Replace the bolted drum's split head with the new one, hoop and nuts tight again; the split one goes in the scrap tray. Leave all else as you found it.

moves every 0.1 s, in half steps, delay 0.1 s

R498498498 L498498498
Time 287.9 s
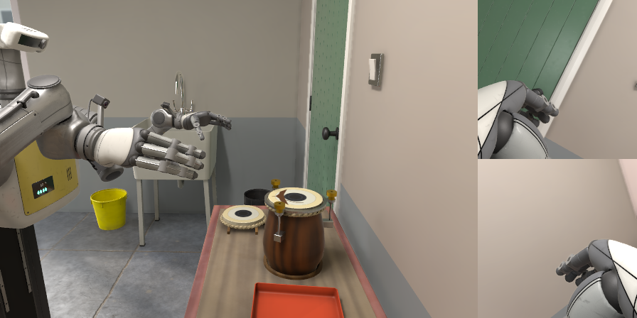C516 R474541402585545528545469416104t509490633i525612635m507613635r489613631e395545329 L476563576562535429421530446104t509510633i525388635m506387635r489387631e360609609

hold
Lr500511501
Lr499545493
Li501500500r499563468
Lr500552443
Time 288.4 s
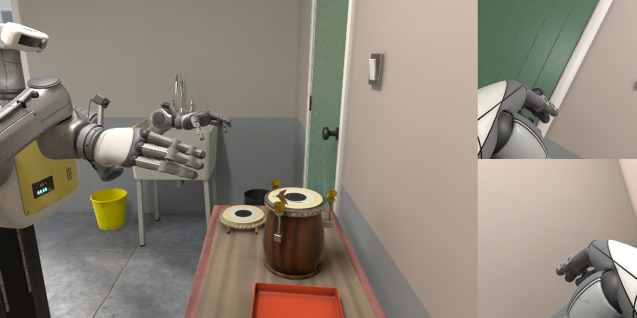C516 R474541402585545528545469416104t509490633i525612635m507613635r489613631e395545329 L476563576562535429421530446104t509510633i525388635m506387635r488434622e360609609

Lr500523450
Lr501504474
Lr501500493
Lr501500498
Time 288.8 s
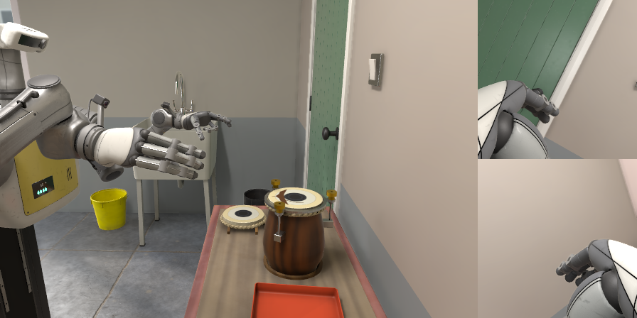C516 R474541402585545528545469416104t509490633i525612635m507613635r489613631e395545329 L476563576562535429421530446104t509510633i526388635m506387635r489457572e360609609

hold
Rr500489501
Rr499455493
Ri501500500r499437468
Rr500448443
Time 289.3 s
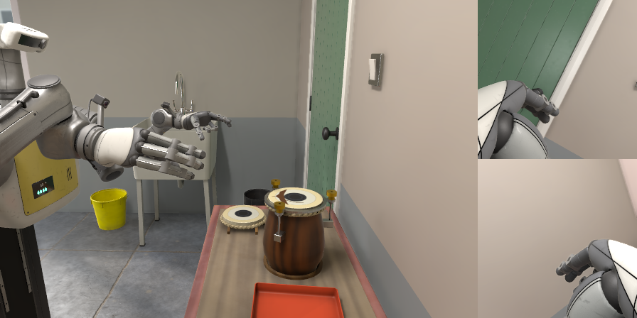C516 R474541402585545528545469416104t509490633i525612635m507613635r488566622e395545329 L476563576562535429421530446104t509510633i526388635m506387635r489457571e360609609

Rr500477450
Rr501496474
Rr501500492
Rr501500498
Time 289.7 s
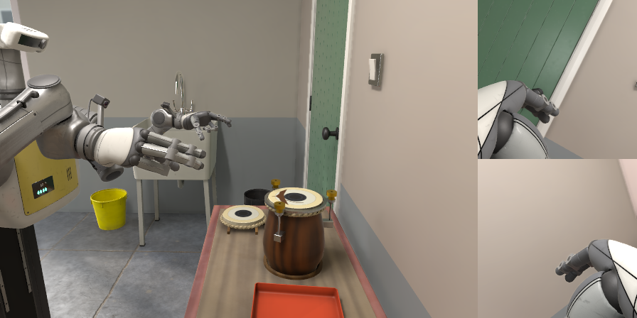C516 R474541402585545528545469416104t509490633i526612635m507613635r489543572e395545329 L476563576562535429421530446104t509510633i526388635m506387635r489457571e360609609

R496494500 L498492500
R496480500e502482500 L498478500e502482500
R498462500e500464500 L498462500e500464498
R498450498e500454500 L496452498e500452500
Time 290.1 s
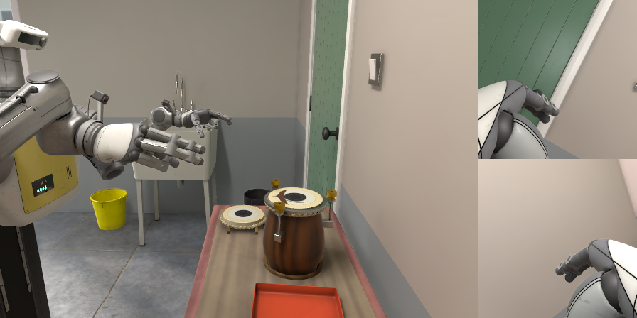C516 R474537402585545528545469416104t509490633i526612635m507613635r489543571e395541329 L476558576562535429421530446104t509510633i526388635m506387635r489457571e360605610

R496448498e500454500 L496448498e502452504
R498450498e500454500 L498448498e504452504
R498460498e500460500 L498458498e500458498
R498476498e500474500 L498476498e497472494
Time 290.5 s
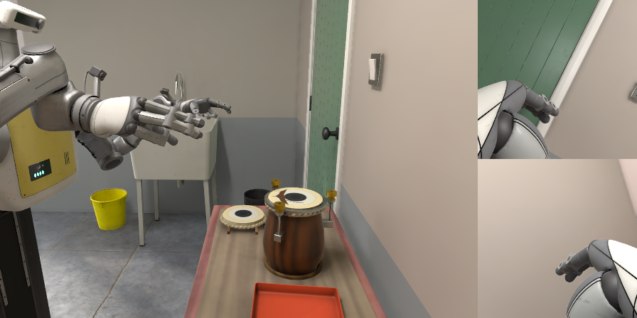C516 R474527402585545528545469416104t509490633i526612635m507613635r489543571e395531329 L476548576562535429421530446104t509510633i526388635m506387635r489457571e360594610

Re500492500 L498490500
R498498500
hold
hold
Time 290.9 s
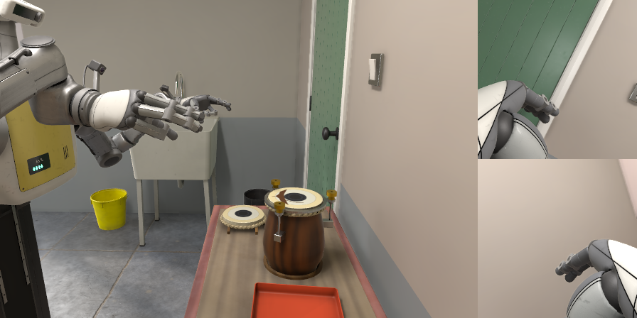C516 R474526402584545528545469416104t509490633i526612635m507613635r489543571e395530329 L476547576562535429421530446104t509510633i526388635m506387635r489457571e360593610

hold
R496506498500496502500t501505501i500496501m500497500 L500498482502502502500t501495501i500504501m500503500
R496514498501490506500t501508501i500493501m500493500 L504502461503506506500t501492501i500507501m500507500
R496526498501484512500t502510500i500491500m500491500 L509504439505510509500t502490500i500510500m500510500
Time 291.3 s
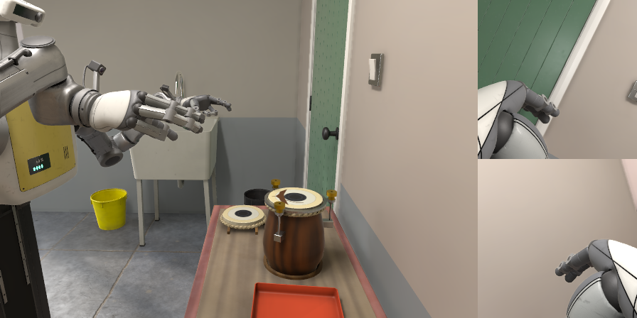C516 R473527402583547531548470418098t509495634i526608636m506609635r489543571e392530328 L477547572560536428420529448098t509505634i526392636m506391635r489457571e361592611

R496536498502478516500t502510500i500490499m500490500 L513504420508514513500t502490500i500510500m500510500
R496542498502476518500t502510500i500491499m500490500 L515504408510516515500t502490500i500510500m500510500
R494544499504474518500t502510500i500490500m500489500 L517506401510516517500t502490500i500510500m500510500
R494544501504472518500t502510500i500490500m500489500 L517506401510516517500t502490500i500510500m500511500
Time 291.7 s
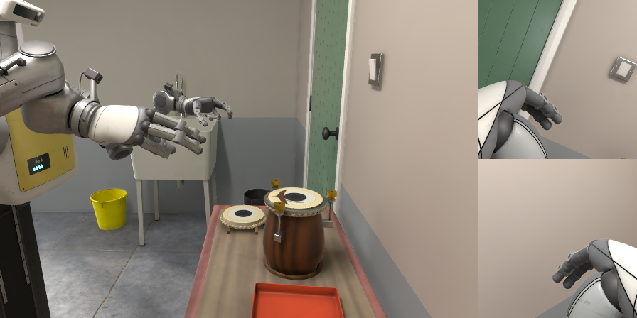C516 R473537403569556545565478427072t512508634i526595635m506596635r489543571e381530324 L480550553547547425412522459071t512492634i526406636m506404635r489457571e374584616

R494544501502472520500t502510500i500489500m500489500 L517506401510518517500t502490500i500510500m500511500e596456513
R494546501502472520500t502510500i500490500m500489500 L517506401510518517500t502490500i500510500m500511500
R496546502504472518500t500503500i500495500m500495500 L516506399510518515500t500497500i500502500m500502500
R496544502504472518500t500502500i500496500m500495500 L516506399510518515500t501484497i499508498m500508498r500499498
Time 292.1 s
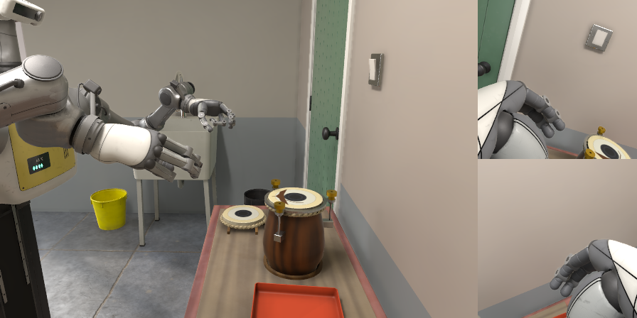C516 R471547404550563559581490442048t513519634i526583635m506583635r489543571e372529322 L484552531531557424405513472049t513481634i526417636m506416635r489457571e396575618

R496538500502476516500t500502500 L517506401510516517500t500501500i500503500m500502500r500499500e620460476
R498530500501482512500t500507499i500496500m500496499r500500499 L517506405510516517500t500500501m500503500r500500501e616472462
R498520500503486508500t500500501i500499500m500499500r500501500 L516504412508516513500t500491499i500506499m500505499r500500499
R496508500t500501500i500499500m500499500 L512502430505512511500t500500501i500500499m500501500r500501500
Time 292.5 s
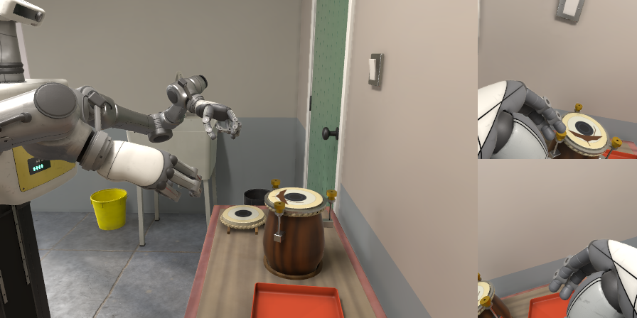C516 R471554405535566566589499454041t514522634i526579635m506580635r489543571e370530322 L487554511515565425401504484039t514476634i526421635m506421635r489456571e420568611

R496502500500498502500t500499500i500501500m500501500r500500501 L505502453505508507500t500503500i500498500
L499498478r500500501
L497498494500502500500
L498498500
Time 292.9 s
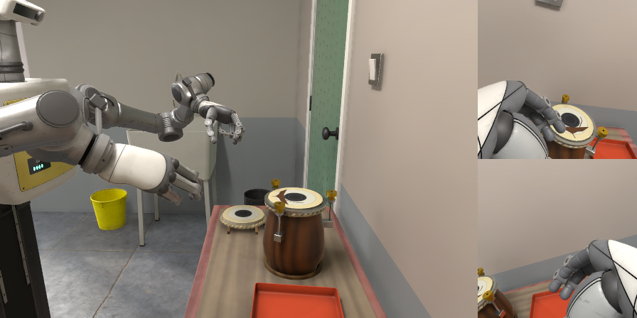C516 R471555405534567566589500455043t514521634i526580635m506580635r489543572e369530322 L488555504510567426401500488043t514479634i526420635m506420635r489457571e427566607

hold
hold
hold
R496498500
R494496501 L496496502
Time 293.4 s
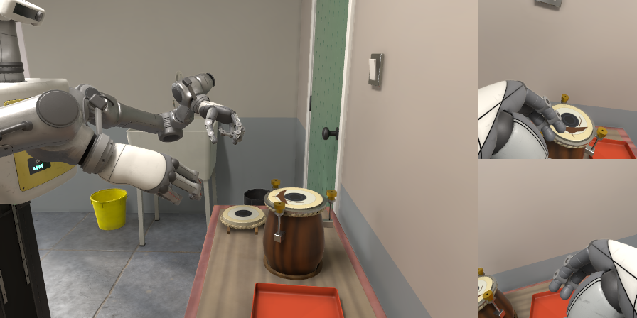C516 R470555405534567566589500455043t514521634i526580635m506580635r489543572e369530321 L488555504509567426401500488043t514479634i526420635m506420635r489456571e427567607

hold
hold
hold
B501500500
B507502503
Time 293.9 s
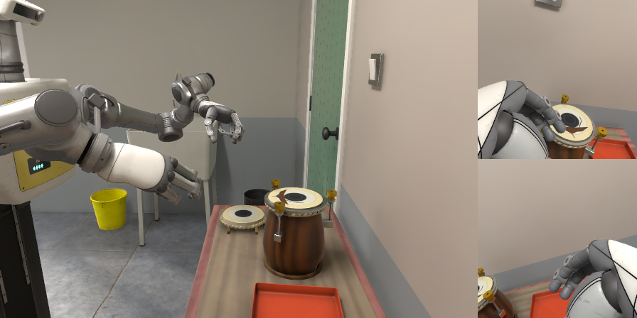C516 R470555405534567566589500455043t514521634i526580635m506580635r489543572e369530321 L488555504509567426401500488043t514479634i526420635m506420635r489456571e427566607

B517506508
B529511513
B540515517
B547517520
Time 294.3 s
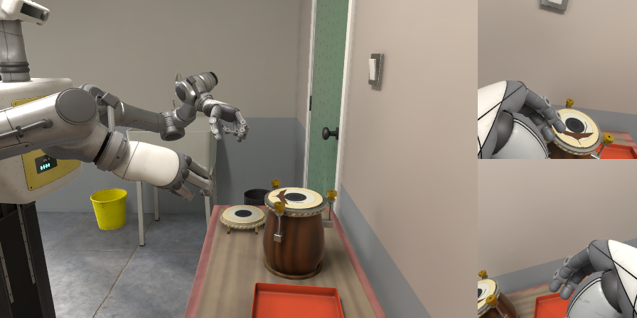C516 R481554409532566567590500457043t514521634i526580635m506580635r489543572e387530325 L496554509512567427401501485043t514479634i526420635m506420635r489456571e434567612

B550519522
B550519522
B547517520
B541515518
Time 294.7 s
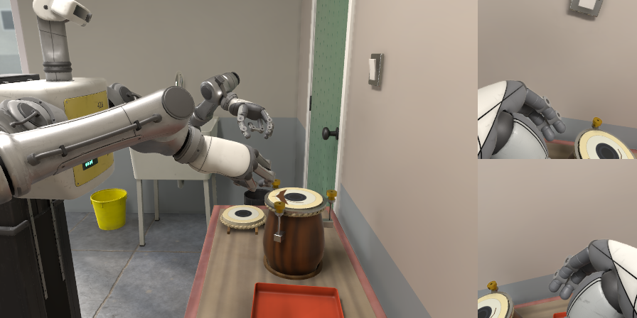C516 R509555424527567569593500463043t514521634i526580635m506580635r489543572e419529332 L517555524516567427402500479043t514479634i526420635m506420635r489456571e448566622

B531511514
B519507509
R492496497 B508503503
hold
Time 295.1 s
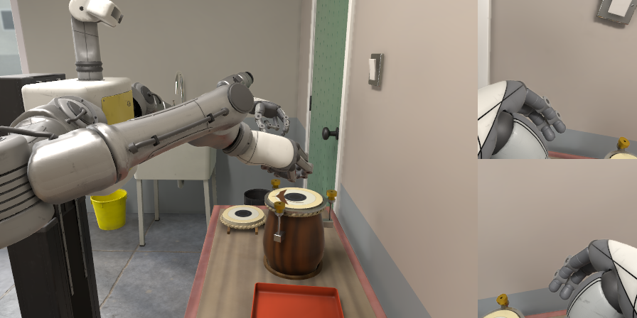C516 R523555432525567570594500467043t514521634i526580635m506580635r489543572e433529336 L528555533519567428403500475043t514479634i526420635m506420635r489456571e453566627

hold
hold
hold
hold
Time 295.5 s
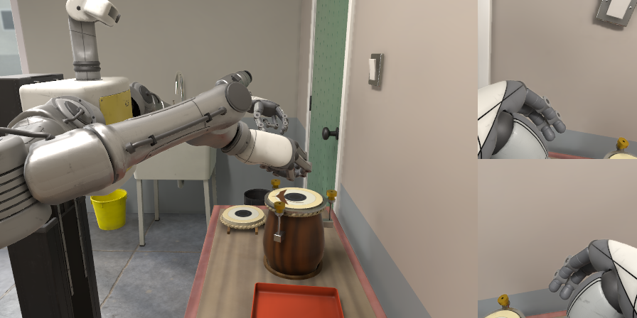C516 R522554431525567570594500466043t514521634i526580635m506580635r489543572e433530336 L527554532519567428403501475043t514479634i526420635m506420635r489456571e454566626

L498498500
hold
hold
hold
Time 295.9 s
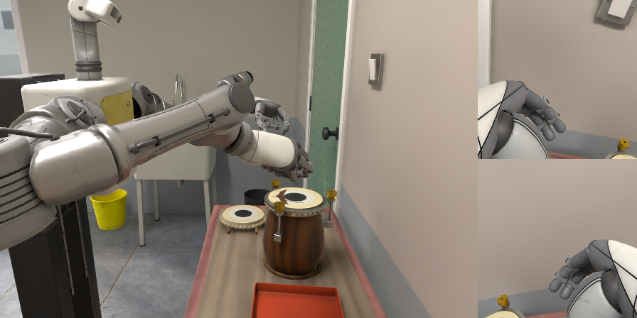C516 R522554432525567570594500466043t514521634i526580635m506580635r489543572e433530336 L527554532519567428403500475043t514479634i526420635m506420635r489456571e454566626

R499502506494500501500t500502500i500498500m500499500 L499502494504504500500t500498500i500502500m500501500
R500508514488500503500t500503500r500500499 L499506488508510497500t500496500
R501514524481500506500t501509499i499496500m500496500r500500497 L498510480514518496500t500499500i500501500
R500520532475498509500t500499500i499500500m500501500r500500499 L497512474519522494500t500497500i500502500m500501500
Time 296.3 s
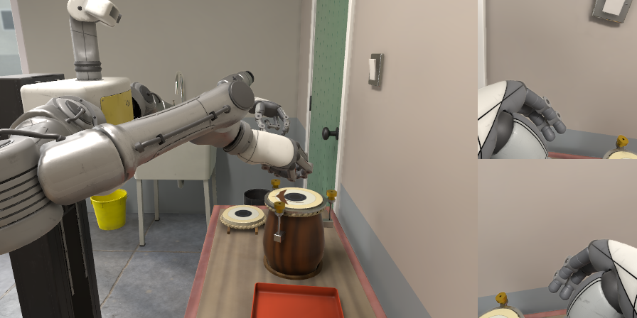C516 R523556433524571566594500466039t514523634i526578635m506580635r489543571e439531338 L527556531516569430402503480039t514476634i526421635m506421635r489456571e456566626

R500522536471498509500t500498500i500501500m501500500r500500501 L498514470521526493500t500501500i500501500
R498524538467498512500 L498516468523528493500i500499500
R499524540467498512500m500499500 L496516466523528493500i500499500
R499524540467498510500 L496516466521526493500m500499500
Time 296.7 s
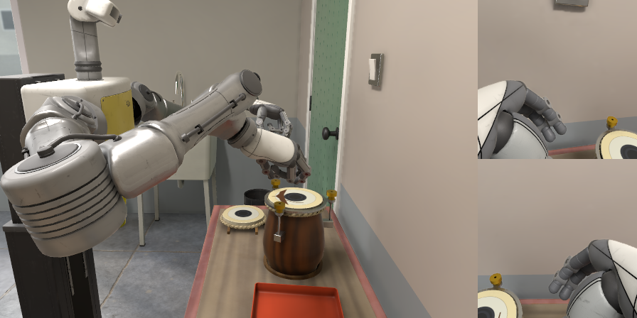C516 R523562441516586549595500468040t514523634i525579635m507579635r489543571e457533347 L527560524507580441400509501039t514477634i526421635m506422635r489456571e463563622

R498526538467500510500 L496516466521526493500
R501526540467500510500 L496516466523528493500
R501526540467498510500 L496516466523528493500
R499526540467498510500 L496516466523526493500
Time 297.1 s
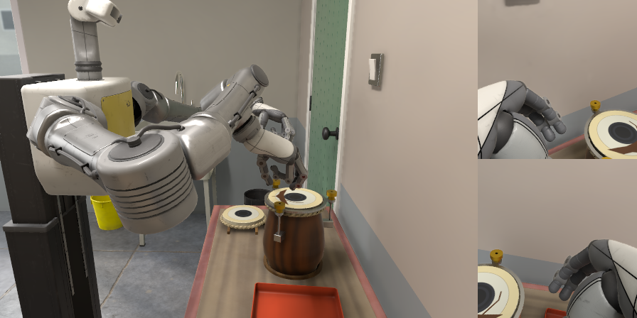C516 R523569448509596527595500468039t514523634i525579635m507579635r489543571e475533361 L526564517500589455403512523040t514477634i526421635m506421635r489456571e471560617

R498524538469498510500 L496516466523526493500
R498522534471498509500e559482570 L496516464521528493500
R497518527477500509500 L496516464521528493500
R498512516485506506500e529470545 L496516464523526493500
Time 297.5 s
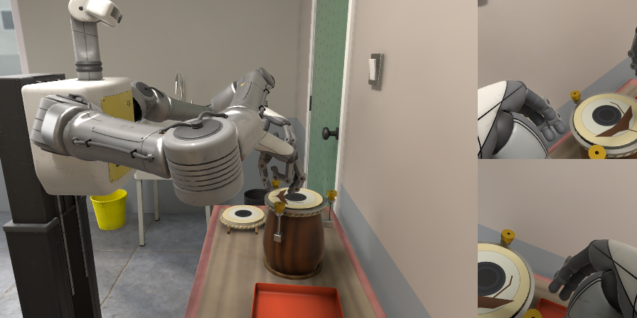C516 R523575455502600505595500470039t514523634i525579635m507578635r489543571e488530376 L526569511496596471411510544040t514477634i526421635m506421635r489456571e479558611

R499506508494540503500e531438555 L494516464523526493500
R498500502500578500500e538418582 L494516462523528493500
R498496502500598500500e535410593 L494518466521526493500e533496458
R498496502500602500500e525412594 L495516470519524494500
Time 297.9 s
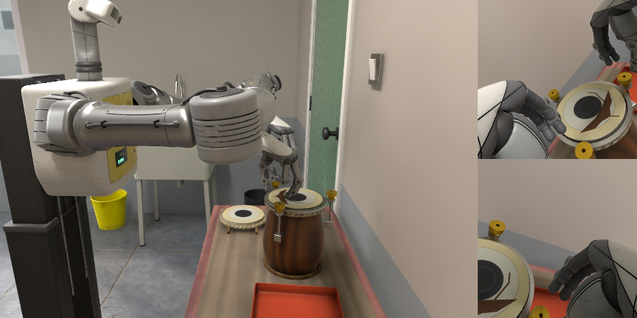C516 R523576457500600500577500436039t514523634i525579635m507578635r489543571e495513391 L525573504497599489422504563040t514477634i526421635m506421635r489456571e487555602

R498498500498602500500e516424587 L495512476515518494500
R498496498500600502500e508428582 L498506482510514497500
R498496498500600502500e500434572 L497502488506508499500
R500498500500602500500e496442567
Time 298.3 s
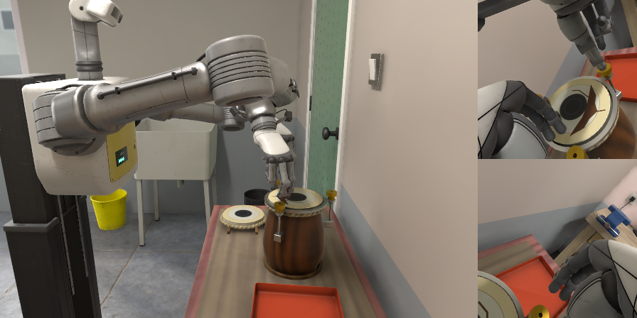C516 R523576457500600500512500401039t514523634i525579635m507578635r489543571e497497408 L525576500499600500431500573040t514477634i526421635m506421635r489456571e491554597

R500498500502602500500e498464551
R500496500502594500500
R500498498502558500500 L498500498
R500502496502522502500
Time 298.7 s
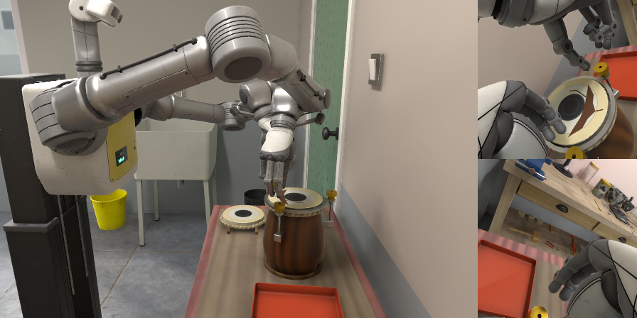C516 R523576457500600499445499416039t514523634i525579635m507578635r489543571e497494414 L525576500499600500432499573040t514477634i526421635m506421635r489456571e491554597

hold
hold
hold
hold
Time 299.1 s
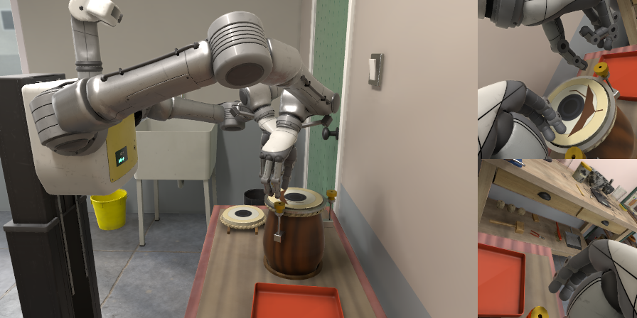C516 R523576457500600500442500419039t514523634i525579635m507578635r489543571e497494413 L525576500499600500432499573040t514477634i526421635m506421635r489456571e491554597

R498514498 L498512498m500499500
R498528496t500504500i500498500m500498500r500500499 L498526496t500495500i500502500m500501500
R498532496t500500501i500499500m500499500r500499500 L500532496t500499500i500501500
R498528498t500502500i500499500r500500499 L498530498t500498500i500503500m500504500
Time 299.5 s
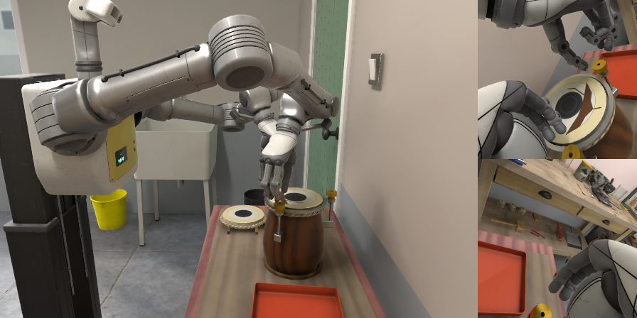C516 R523580457499600500442500419037t514525634i525578635m507577635r489543571e498497413 L525580499499600500431499573037t514475634i526422635m506421635r489456571e490557597

R496526498500500498500t500506499i500496500m500497500r500500499 L496524498t501496500i500505500m500507500
R496522498t500503500i500497500m500498500r500501500e505512507 L498520498t501496500m500509500
R498512498t501503500i500495500m500496500r500500501e503506508 L498512498i500505500m500504500
Rt500502500i500495500m500496500 Lt500497500i500505500m500504500
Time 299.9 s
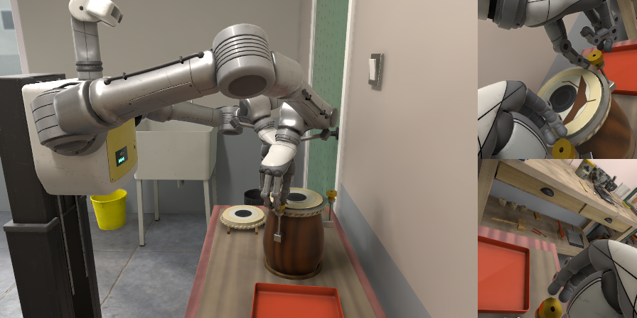C516 R523585457500600500442500419031t515528634i525574635m507575635r489544571e498499414 L525585499499600500431499573027t515472634i526427635m506429635r489456571e489560598

R498498498t501503500m500496500 Lt500497500m501500500
Rt500503500i500496500m500496500 Lt501497500
Rt500499500i500499500m500499500 Lm500501500
Rt500504499i500498499m500499499r500500499 Lt500493498i499504499m500504499r500500498
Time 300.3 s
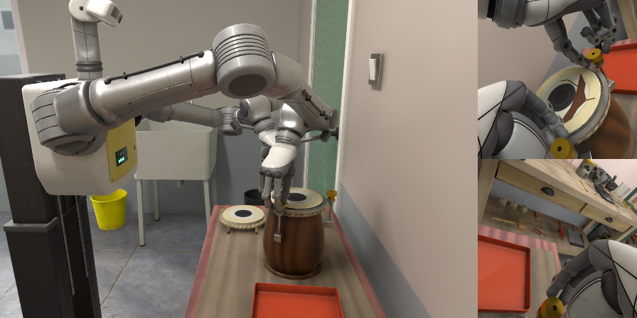C516 R523586457500600500442500419024t515530634i526570636m507570635r489543571e498499414 L525585499499600500431499573023t515469634i526430636m507430635r489456571e489560598

R498498498500498500500t501516496i499493498m500494498r500500497 Lt501488497i499507498m499507498r500500497
R498498498500494500500t503529490i498486495m500488495 Lt501488497r500500497
R496498498500468500500t504538483i497480492m499483492r500500497 Lt501487497i499508498m500507498r500500497
R496498498500428500500t504537483r500500497 Lt501488497r500500497
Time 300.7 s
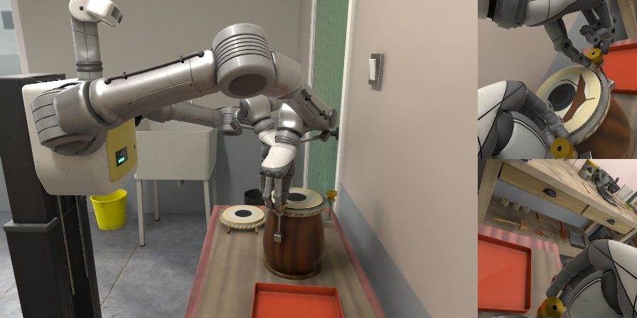C516 R523586457500600500451500413019t516533633i525569635m506568634r489543568e498498415 L525585499499600500431499573021t516468634i526431635m506431635r489456568e489560598

R496496498500402500500t504535485i497480493m499485494r500500497 Lt501488497r500500497
R496496496500394500500t502528489i498483495m500489496r500500497e483458494 Lt501488497r500499497
R496496496500392500500t502523492i498487496m501492497r500501497 Lt500489497r500499497
R496498498500392498500t501519494i498489497m501494498r500501497 Lt500489497i499507498r500499497
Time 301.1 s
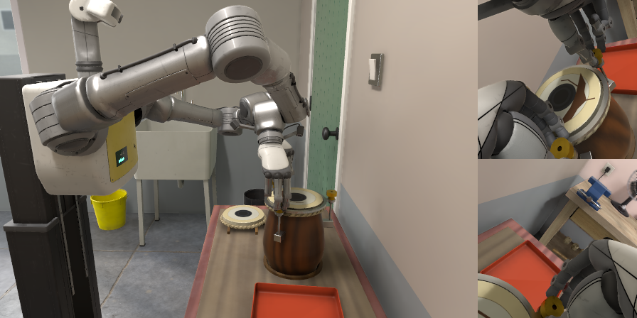C516 R523586457499600500525500403019t516533634i526569635m506567634r489544564e495490413 L525585499499600500431500573021t516468634i526431635m507431635r489455564e489560598

R498498498500392498500t500514496i498491498m501496499r500501497 Lt500490497r500499497
R498498498500392500500t500510497i499493498m500497499 Lt500490497i499506498
R498498498500394500500t499507498i499495498m500498499r500501498e467482423 Lt500491498m500506498r500499499
R496498498502394500500t499504499i500496499m500499499r500502499 Lt500490498r500499499
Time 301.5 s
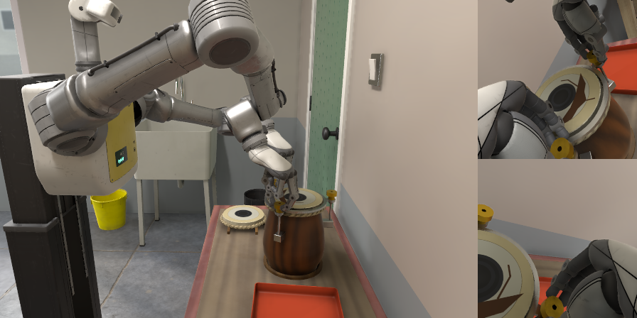C516 R523586456500600500588500452021t515532634i526569635m507569635r489545561e488484400 L525585499499600500431500573021t515468634i526432635m507431635r489454561e489560598

R496498498502394500500t499503500m500499500r500501501e455494407 Lt500489497
R496498496500392500500t499504499 Lt500488497
R496498498500402500500t499505499i499495499 L496498500500500498500t500489497
R496498498502420502500t499504499i499496499r500500501e466500450 Lt500489497
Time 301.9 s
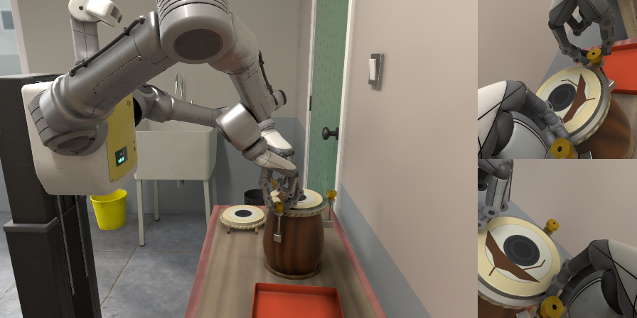C516 R523585456500600498596500528022t515532634i526570636m507570635r489546562e479483382 L525585499500600500431500573021t515468634i526432635m507431635r489454560e488560598

R496500498502434502500t499502499m500498499r500499501e478486482 Lt500490497
R496500498502444502500t499501499i499497499m500499499 Lt500490497i499505499
R498498500t500501500i500499500m500499500r500500499e496490502 Lt500490497
R500498498t500500501i501500500m500499500r500501499e502498504 Lt500489497i499506498
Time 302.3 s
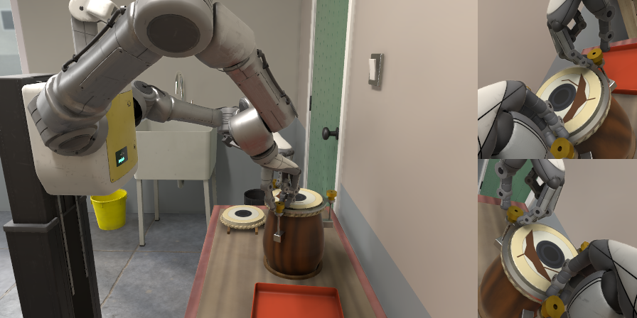C516 R523585456500600499578500563023t515531634i526571636m507571635r489545563e475480380 L525585499500600500431500573021t516468634i526431635m507431635r489454560e488560598

R498500498502498500500t500499500i500501500m500501500e504508496 Lt500488497
R498500500502492500500e503516488 Lt500488497
R496500500500488502500t500498500i500501500m500501500e502522484 Lt500488497i499507498m499507497
R501498494500490500500t499496500i500503500m500503500 Lt500488497
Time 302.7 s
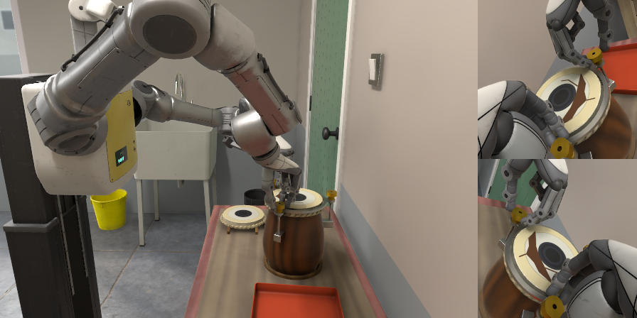C516 R523585456500600499574501567026t515530634i526572636m507572635r489546562e474482378 L525585499500600500431500573021t516468634i526431635m507431635r489454560e488560598

R519498474502502500500t499495500i500505500m500505500r500499503 Lt500487496
R531500458502512500500r500499505 Lt500487496
R523500469500510500500r500498507 Lt500488496
Ri499500499 Lt500488496
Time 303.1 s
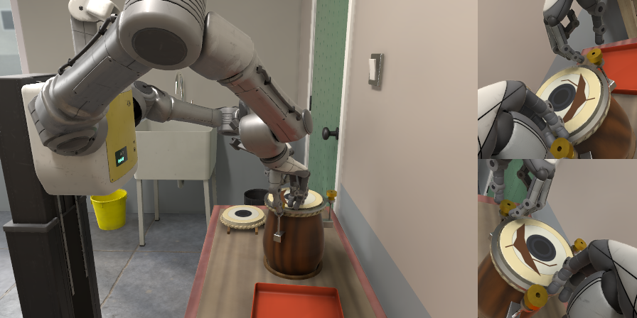C516 R528585450500600500577500564035t514525634i526577636m507577635r489545567e473485373 L525585499500600500431500573020t516468634i526432635m506432635r489454560e488560598

R498498500500502500500r500499504 Lt500487497
R496498502 Lt500487497
Lt500487497
R492498501r500500501 Lt500487496
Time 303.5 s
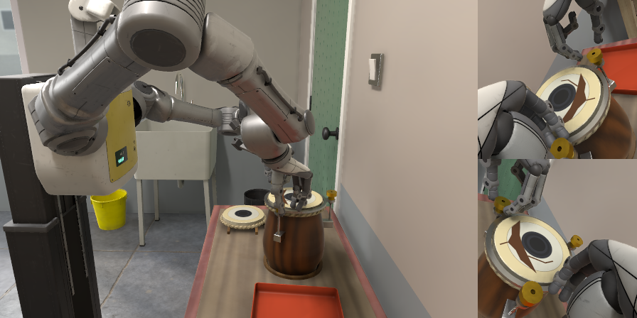C516 R528585450500600500577500564035t514525634i525577635m507577635r489544571e472485373 L525585499500600500431500573020t516468634i526432635m506432635r489454560e488560598

R472498505 Lt500487496
R453498514 Lt500487496
R447498532 Lt500487497
R450500552i501497500 Lt500487497
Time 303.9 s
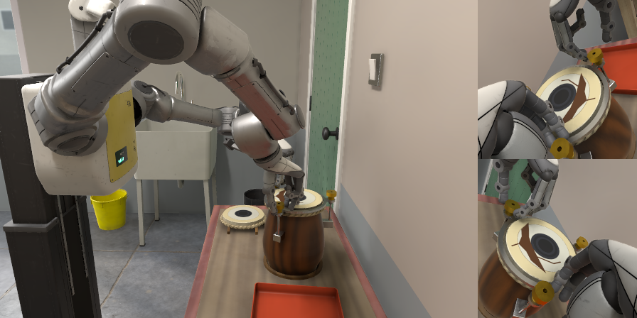C516 R521585453500600501577500563038t514525634i525582636m507577635r489544571e472482375 L525585499500600500431500573020t516468634i526432635m506431635r489454560e488560598

R466500556i501493500 L496498500t500487496
R488500550m501495499 Lt500488496
R517500524i500499500e524500533 Lt500488496
R538500500i500501500 Lt500489497m500508497
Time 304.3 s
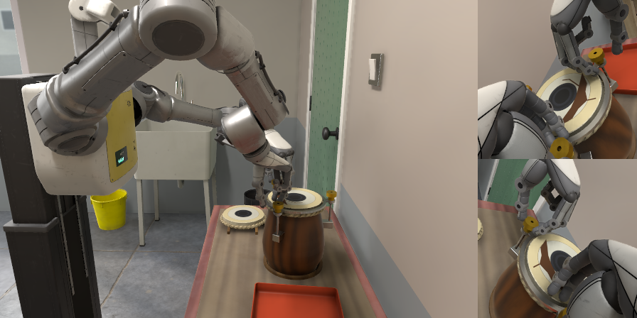C516 R519585462500600500577500564035t514525634i526575636m507576635r489544571e477481382 L525585499500600500431500573020t516467633i526431635m506431635r489454560e489560598

R547498470 Lt500488497
R541498451 Lt500488497
R525498443 Lt499489497i498508498
R502500451t501506500 Lt499489497
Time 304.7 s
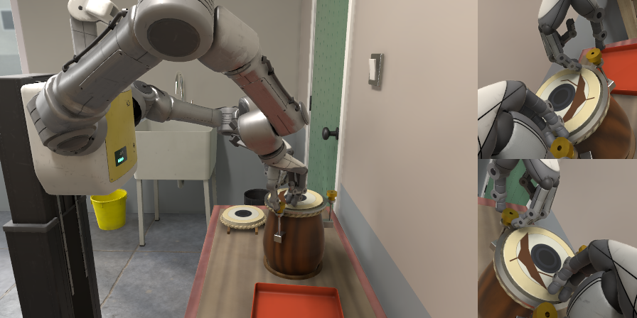C516 R528585453499600500577501564036t514524634i526576636m507576635r489544571e475483377 L525585499500600500432500573020t516467634i526431635m506431635r489454560e488560598

R475498477t500502500 Lt499488497i499508498
R454498503e493482507 Lt499488497
R447498532t500499500e507478527 Lt499488496
R450500552 Lt499488496i499507498
